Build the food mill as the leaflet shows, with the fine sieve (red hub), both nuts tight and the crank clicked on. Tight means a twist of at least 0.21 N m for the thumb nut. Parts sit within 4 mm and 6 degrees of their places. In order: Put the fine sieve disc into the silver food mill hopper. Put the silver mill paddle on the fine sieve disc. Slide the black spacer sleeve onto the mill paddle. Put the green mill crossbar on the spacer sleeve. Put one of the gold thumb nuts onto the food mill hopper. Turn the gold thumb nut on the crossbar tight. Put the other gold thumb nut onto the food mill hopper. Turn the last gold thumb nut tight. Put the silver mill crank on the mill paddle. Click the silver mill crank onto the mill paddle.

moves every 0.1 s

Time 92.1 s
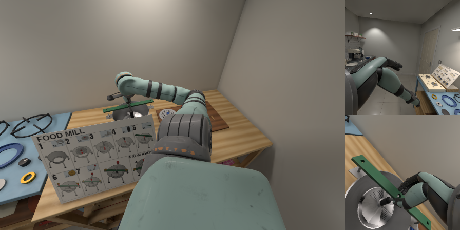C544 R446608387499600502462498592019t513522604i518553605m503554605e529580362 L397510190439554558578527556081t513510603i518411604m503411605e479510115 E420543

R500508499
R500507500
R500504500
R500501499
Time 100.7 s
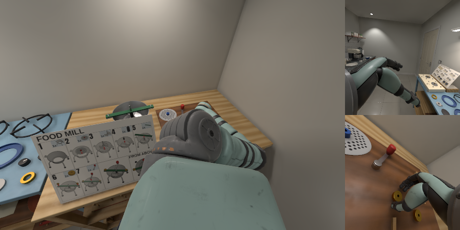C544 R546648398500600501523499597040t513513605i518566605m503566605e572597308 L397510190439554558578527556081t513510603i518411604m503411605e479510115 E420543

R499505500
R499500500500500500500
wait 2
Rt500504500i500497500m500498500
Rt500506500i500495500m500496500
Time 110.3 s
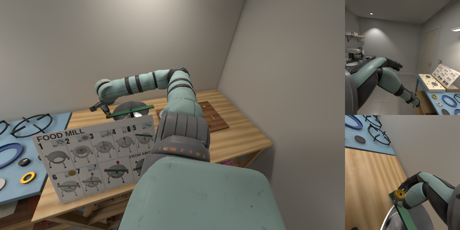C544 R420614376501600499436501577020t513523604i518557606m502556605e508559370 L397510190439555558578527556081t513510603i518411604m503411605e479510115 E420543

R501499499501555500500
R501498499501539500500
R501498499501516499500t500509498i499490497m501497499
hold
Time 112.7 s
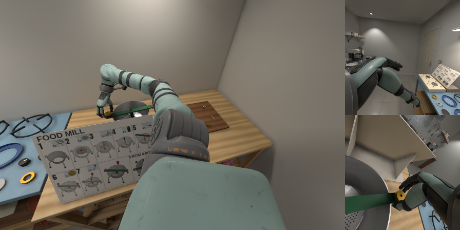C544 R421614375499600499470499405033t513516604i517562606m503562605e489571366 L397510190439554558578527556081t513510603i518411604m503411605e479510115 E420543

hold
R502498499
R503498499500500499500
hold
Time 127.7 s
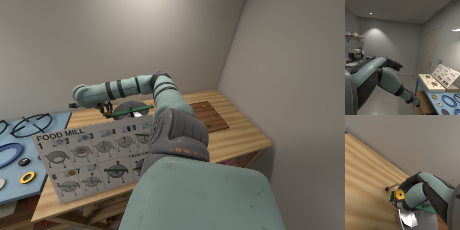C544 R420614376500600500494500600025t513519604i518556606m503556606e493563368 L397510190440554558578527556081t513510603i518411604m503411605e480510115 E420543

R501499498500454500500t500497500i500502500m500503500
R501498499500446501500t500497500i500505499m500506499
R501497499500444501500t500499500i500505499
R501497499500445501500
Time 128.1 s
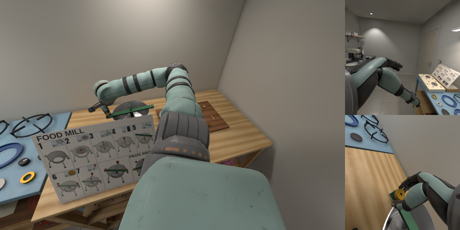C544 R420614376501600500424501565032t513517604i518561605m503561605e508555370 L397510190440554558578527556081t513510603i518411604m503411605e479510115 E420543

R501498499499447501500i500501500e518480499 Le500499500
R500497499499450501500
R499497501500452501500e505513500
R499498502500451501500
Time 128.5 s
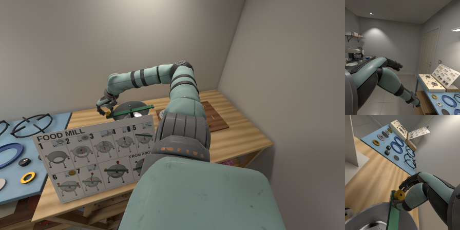C544 R420615376502600501400502495033t513517604i518562605m503562605e513553370 L397510190440554558578527556081t513510603i518411604m503411605e479510115 E420543

R501498501499448501500
R501498499499445501500
R501498498499444500500
R500498498500444500500
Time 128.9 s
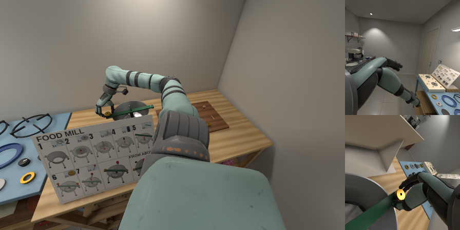C544 R420614376500600500436500423033t513517604i518562605m503562605e502568368 L397510190439554558578527556081t513510603i518411604m503411605e479510115 E420543

R500498498500445500500
R500498498500459499500
R500497498501481499500
hold
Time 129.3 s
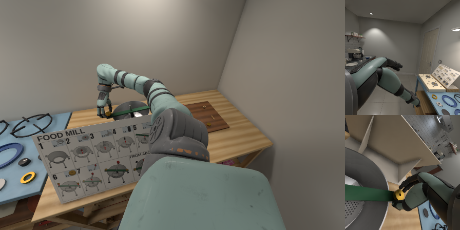C544 R420614376499600499479499402033t513517604i518562605m503562605e486570365 L397510190440555558578527556081t513510603i518411604m503411605e480510115 E420543

hold
hold
R501499500
Rt500503500i500498500m500497500
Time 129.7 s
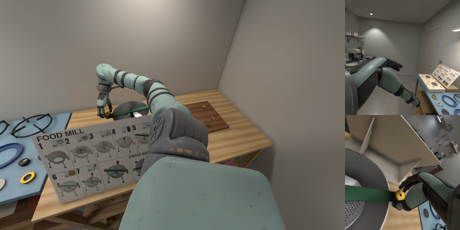C544 R420614376500600500479500402032t513517604i518562605m503562605e485570365 L397510190439554558578527556081t513510603i518411604m503411605e479510115 E420543

Rt500505500i500496500m500495500
R501498499500501500500
Rt500504500i500497500m500495500
R502498499500501500500t500499500i500496500m500495500
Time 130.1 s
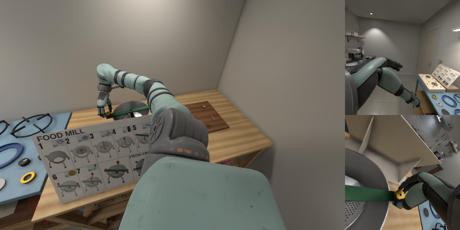C544 R420614376500600500478500403024t513520605i518557605m503556605e486570365 L397510190439554558578527556081t513510603i518411604m503411605e480510115 E420543

R501498499500502500500m500495500
R501498499501504500500i500496500m500501500
R501498499501508500500t500504499i499500500m500499499
R501498500500515500500t500509498i499498499m500498498
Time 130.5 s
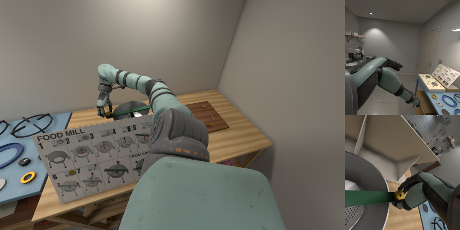C544 R420614376500600500471501404024t513519604i518555605m503556605e488570366 L397510190440554558578527556081t513510603i518411604m503411605e480510115 E420543

R501499500500532500500t501511498i500496499m500496499
R500499500500548500500t501507499i500496499m500497500
R501497500500554501500t502508499i500496499m500498500
R501497500500555501500i499494498m500497499
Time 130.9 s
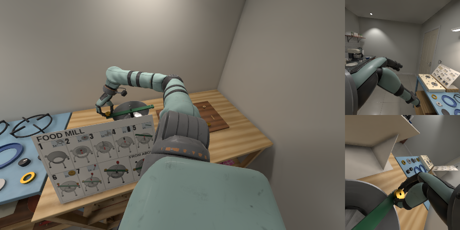C544 R420614376501600501414502449021t512523604i518556605m503555605e505567369 L397510190439554558578527556081t513510603i518411604m503411605e479510115 E420543

R500498500500555501500t502509498i499493498
R500498500500554501500
R500499499499551501500e506469501
R500499499499548501500
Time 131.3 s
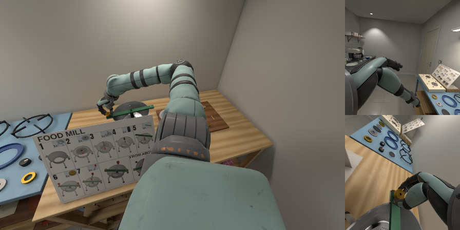C544 R420615376502600500401502517020t512522604i518556605m503554605e513552370 L397511190439554558578527556081t513510603i518411604m503411605e479510115 E420543

R501499500500550500500
R501498500501553500500
R501498500501555501500
R501498501501556500500
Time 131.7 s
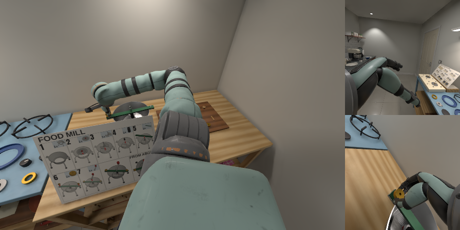C544 R420616377500600498452501587020t513522604i518556605m503554605e506558370 L397511190439554558578527556081t513510603i518411604m503411605e479510115 E420543

R501498501501556499500
R501499500501553499500
R501498500502536499500
hold
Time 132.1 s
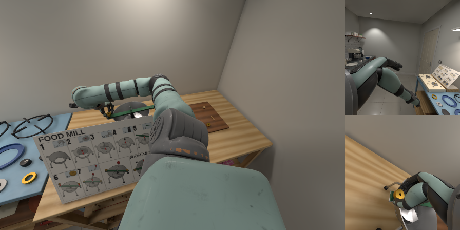C544 R420615377499600500512500599020t512522604i517555605m503553605e492566368 L397511190440555558578527556081t513510603i518411604m503411605e479510115 E420543

R501498501501503499500
hold
hold
Rt501509498i500496499m500499499
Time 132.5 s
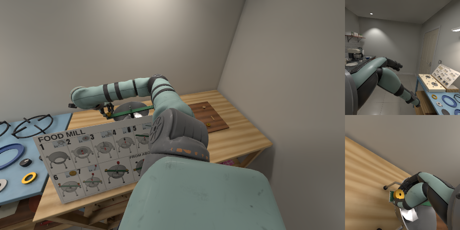C544 R420615377500600501513499599020t512521604i517555605m503553605e490566367 L397511190439554558578527556081t513510603i518411604m503411605e479510115 E420543

R501498500500498500500t500504500i500498500m500499500
R501498501500492500500t500499500i500501500m500501500
R501498501500485499500i500501500m500501500
R501498500500470500500t500499500i500502500m500502500
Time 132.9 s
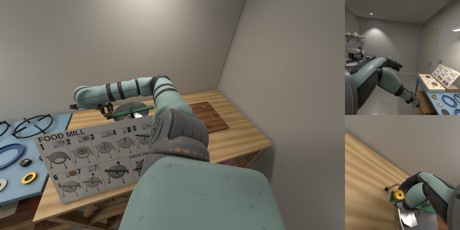C544 R420615377500600500496500600024t512519605i518556605m503554605e493566368 L397511190440554558578527556081t513510603i518411604m503411605e479510115 E420543

R501499500499455500500t500498500i500503500m500503500
R501498499500448500500t500496500i500504500m500504500
R501498499500447501500i500502500
R500498498500447501500i500501500m500504500
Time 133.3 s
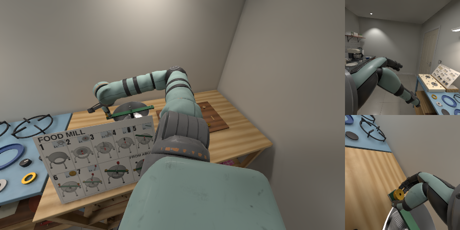C544 R420616376501600500427501569031t512516605i518560605m503558605e507558370 L397511190440554558578527556081t513510603i518411604m503411605e479510115 E420543

R500498498499447501500t500500499i500501500m500503500
R500497499499449501500t500501500m500503500
R499497500500451501500i500502500
R499497501500451501500
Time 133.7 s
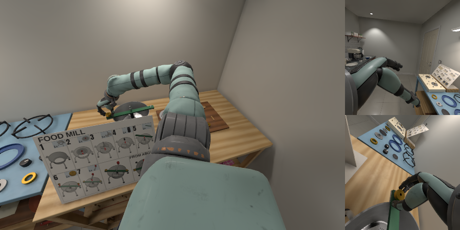C544 R419616376502600501400502499033t512516604i518561605m503562605e512553370 L397511190440554558578527556081t513510603i518411604m503411605e479510115 E420543

R500497500499449501500
R501498498499448501500
R501499497499447501500
R500498497499447500500
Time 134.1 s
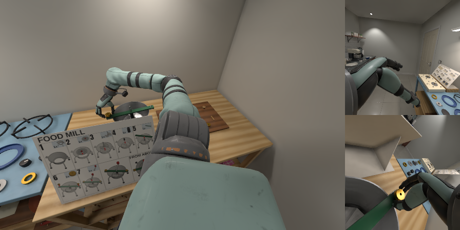C544 R420616376500600500430500428033t512517605i518562605m503562605e504567369 L397511190439554558578527556081t513510603i518411604m503411605e479510115 E420543

R500498497500448500500
R501498497500458500500
R501498498500473499500
R502498499500486499500
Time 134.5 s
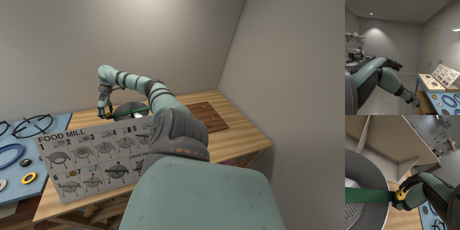C544 R420616376500600500476500403033t512517605i518562605m503562605e487570365 L397511190440555558578527556081t513510603i518411604m503411605e479510115 E420543

hold
hold
hold
hold
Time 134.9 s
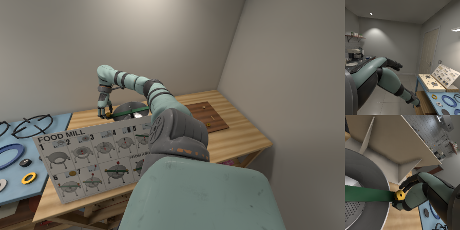C544 R420615376500600500478500402033t512517605i518562605m503562605e485570365 L397511190439554558578527556081t513510603i518411604m503411605e479510115 E420543

hold
hold
R500499499
hold
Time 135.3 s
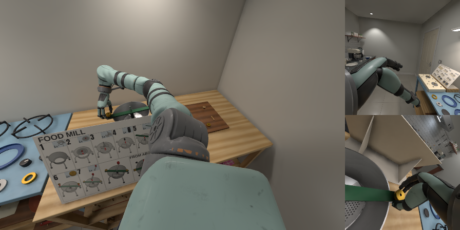C544 R420616376500600500478500402033t512517605i518562605m503562605e485570365 L397511190439554558578527556081t513510603i518411604m503411605e479510115 E420543

hold
hold
Rt500505500i500496500m500496500
hold
R501498499501501500500t500505500i500496500m500496500
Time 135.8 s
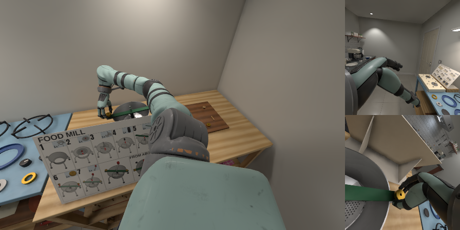C544 R420616376500600500478500402027t512519605i518559605m503559605e485570365 L397511190440554558578527556081t513510603i518411604m503411605e479510115 E420543

Rt501500500i500496500m500496500
R501498499500502500500i500496500m500496500
R501498499500503500500i500496500m500496500
R501498499500507500500i500501500m500496500
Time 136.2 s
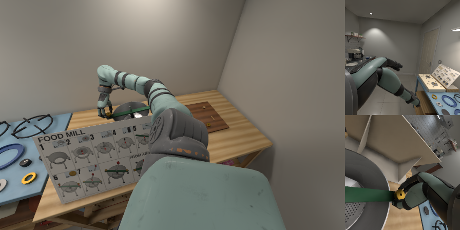C544 R420616376500600500474500403024t513519605i518555605m503555605e486570365 L397511190439554558578527556081t513510603i518411604m503411605e479510115 E420543

R501498499500514500500t500502500i500499500m501500500
R501498500500531500500t500507499i500497500m501500500
R501498500500547500500t501511498i500494499m500499499
R501498500500553501500t501512497i500493498m500496498
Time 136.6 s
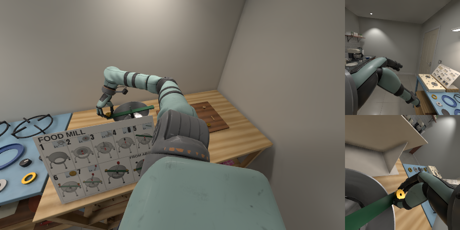C544 R420616376502600501428502430021t513521605i518555606m503555605e499569368 L397511190440554558578527556081t513510603i518411604m503411605e479510115 E420543

R501498500500555501500
R500498500500554501500t501511497i499491497m500494498
R500498500500552501500t501510498
R500498499500549501500
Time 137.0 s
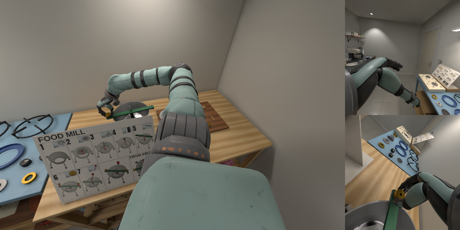C544 R419616376502600500400502503020t513522604i518555605m503555605e512555370 L397511190439554558578527556081t513510603i518411604m503411605e479510115 E420543

R500498499500547501500
R501499500500548500500
R501498500500552501500
R501498500501555501500
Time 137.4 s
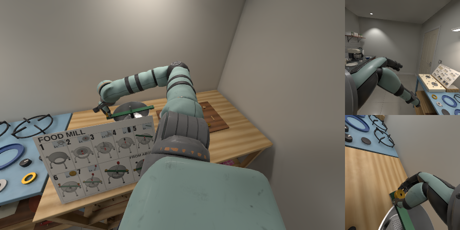C544 R419616376501600499430501571020t512522605i518555605m503554605e509554370 L397511190439555558578527556081t513510603i518411604m503411605e479510115 E420543

R501498501501556500500
R502498500501556499500
R502498500501555499500
R501498500502542499500
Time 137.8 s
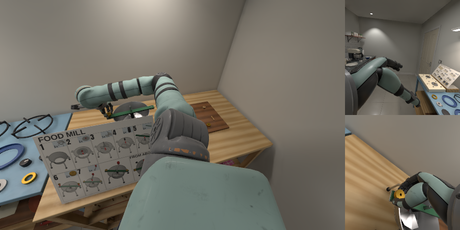C544 R420616377500600499503501600020t513521605i518554605m503554605e495564368 L397511190439555558578527556081t513510603i518411604m503411605e479510115 E420543

R501498499502520499500
Rt502512497i500493498m500496499
Rt502510498i500494499
Rt502509498i500495499m500497499
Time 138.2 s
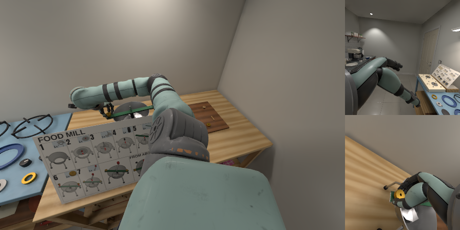C544 R420616376500600500513500599021t513521605i518554605m503554605e490565367 L397511190439554558578527556081t513510603i518411604m503411605e479510115 E420543

Rt500505499i499497499m500498499
Rt499500500i500499500m500500499
R501498499500496500500t499499500i500501500m500501500
R501498499500489500500t500498500i500501500m500502500
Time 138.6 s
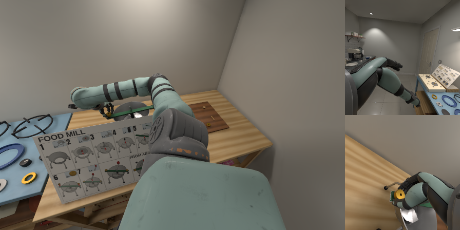C544 R420616376501600500508500600023t513520605i518556606m503555605e490565367 L397511190440554558578527556081t513510603i518411604m503411605e479510115 E420543

R501498499500476501500t500498500i500502499m500502500
R501499499500460501500t500497500i500502500m500503500
R501498499500449500500t500496500i500505500m500505500
R501497499500445500500t500498500
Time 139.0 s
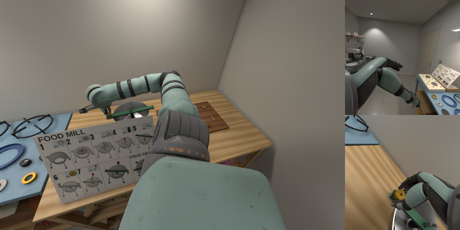C544 R420616376501600500449501586031t513516605i518560605m503560605e502561370 L397511190440554558578527556081t513510603i518411604m503411605e479510115 E420543

R501497499500445501500
R501498498499446501500m501502500
R500498498499448501500
R499497500499451501500t500501500
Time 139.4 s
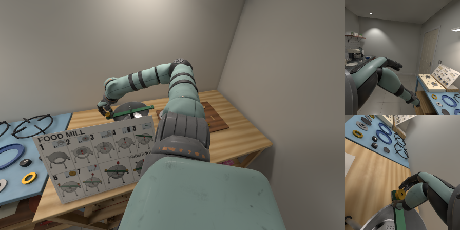C544 R420616376502600501403502522033t513516605i518561605m504562605e512551370 L397511190439554558578527556081t513510603i518411604m503411605e479510115 E420543

R499497502500454501500e502520500
R500497501500451501500
R502498500499447501500
R501498499498445501500
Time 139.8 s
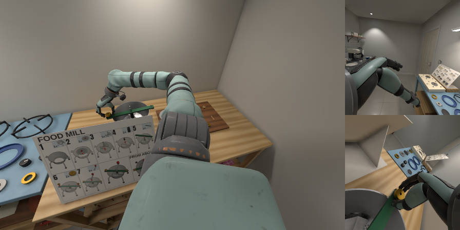C544 R420616376500600501414501449032t513517605i518561605m504562605e509563369 L397511190439554558578527556081t513510603i518411604m503411605e479510115 E420543

R500499498499444500500
R500498497500444500500
R500497497500449500500
R499497498501468499500
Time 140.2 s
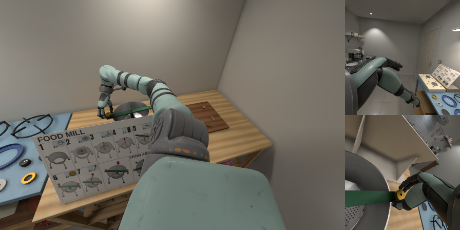C544 R420616376499600499474499403032t513517605i518561605m504562605e489570366 L397511190439555558578527556081t513510603i518411604m503411605e479510115 E420543

hold
R502498499501498499500
hold
Rt500504500i500497500m500498500
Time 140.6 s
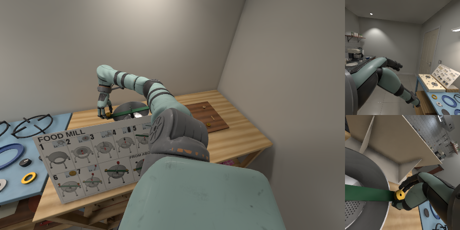C544 R420616376500600500479500402032t513517605i518561605m504562605e485570365 L397511190439554558578527556081t513510603i518411604m503411605e479510115 E420543

Rt500506500i500495500m500495500
R500498499500501500500t500506500
Rt500503500i500495500m500495500
R501498499500501500500t499500499i500495500m500495500
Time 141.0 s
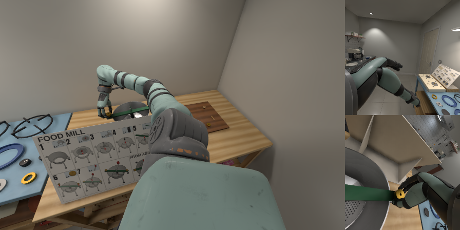C544 R420616376500600500478500403023t513521605i518557606m504557605e485570365 L397511190440555558578527556081t513510603i518411604m503411605e479510115 E420543

R501498499500502500500i499500500m500495500
R501498499500503500500t500502499i500498499m499500500
R501498499500507500500t500507499i500496499m500500499
R501498500500514500500t501511498i500493499m500499499
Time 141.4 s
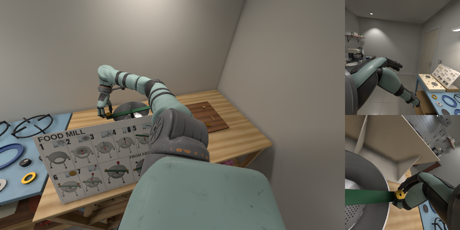C544 R420616376500600500469500405022t513521604i518555605m503556605e487570366 L397511190440554558578527556081t513510603i518411604m503411605e479510115 E420543

R501498500500531500500t501509498i499495499
R501498500500547500500t501507499
R501498500500553501500
R501498501500555501500t502508498i500493498m500498499
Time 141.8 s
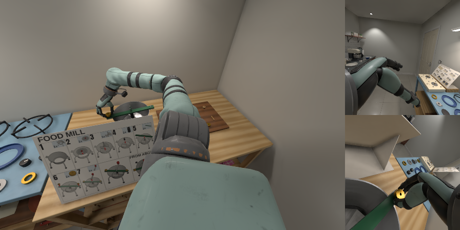C544 R420616376501600500415501447021t512522604i518556606m503555605e504567369 L397511190440554558578527556081t513510603i518411604m503411605e479510115 E420543

R501498501500554500500t502509498i500492498m500497499
R501498500500552500500t502510497i499491497
R501498499500550501500t502510498i499490497
R501498498500548501500
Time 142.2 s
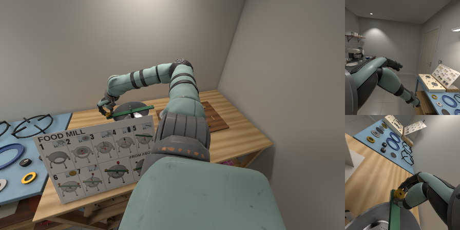C544 R420616376502600500402502522020t512523604i518556605m503555605e513551370 L397511190439554558578527556081t513510603i518411604m503411605e479510115 E420543

R501499499500549501500
R501498500501553501500
R502498500501556500500
R502498500501556500500
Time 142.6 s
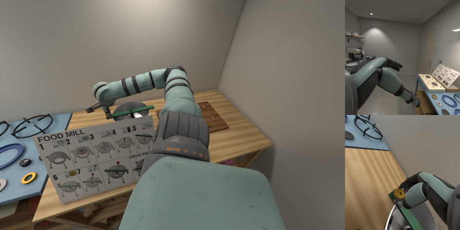C544 R420616376500600499448501585020t513523604i519556605m503554605e507557370 L397511190439554558578527556081t513510603i518411604m503411605e479510115 E420543

R501498500501555499500
R502499500501555499500
R502498500502540499500
R501497500502518499500t503511497
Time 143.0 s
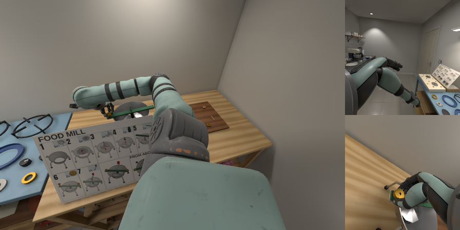C544 R421616376500600500512500599020t512522605i518556605m503554604e492565368 L397511190439555558578527556081t513510603i518411604m503411605e480510115 E420543

Rt503509498i499492498
Ri499493498m500500501
Rt503508498i499494498
Rt501504499i499497499m500500499
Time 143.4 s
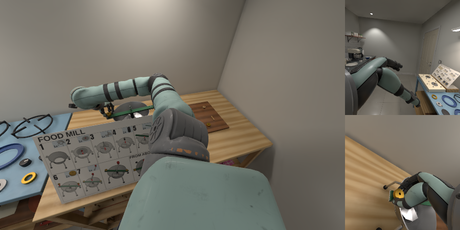C544 R420615376500600500513500599021t514522605i518556605m503554605e490565368 L397511190439554558578527556081t513510603i518411604m503411605e479510115 E420543

R501498500500499500500t499500500i501500500m500500499
R501498500500495500500t499499500i500501500m500501499
R501498500500489500500t500499500i500502500m500502500
R501499500500476500500t500499500i500502500m500503500
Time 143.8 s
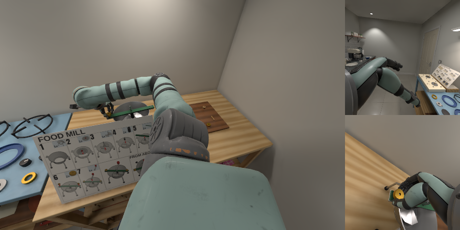C544 R420615376500600500500500600024t513520605i518558605m503555604e492565368 L397511190440554558578527556081t513510603i518411604m503411605e479510115 E420543

R501499500500460500500t500497500i500503500m500504501
R501498500500451501500t499496500i500504500m500505501
R500498500500447501500m500505501
R500498499500446501500
